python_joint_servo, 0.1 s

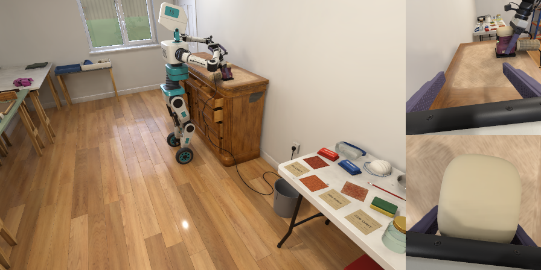R joints 70 60 -66 124 -113 90 59, 466 -248 977, 37 1 -93, 1 -100 -1, 98. L joints 103 48 -115 69 -1 61 -93, 595 151 1123, 16 -94 -31, -99 -17 -1, 128. Torso joints 386. Base. Camera -571 -2288 1669, 30 80 -52, 93 -37 -4
right.servo_j([1.225, 1.047, -1.150, 2.160, -1.972, 1.565, 1.027])
right.gripper.move(0.098)
left.servo_j([1.804, 0.842, -2.009, 1.197, -0.018, 1.069, -1.618])
left.gripper.move(0.128)
torso.move(0.386)
base.move(0.000, 0.000, 0.000)

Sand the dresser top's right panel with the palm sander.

right.servo_j([1.196, 1.050, -1.174, 2.149, -1.980, 1.547, 1.016])
right.gripper.move(0.088)
left.servo_j([1.804, 0.834, -2.009, 1.189, -0.017, 1.071, -1.615])
torso.move(0.385)
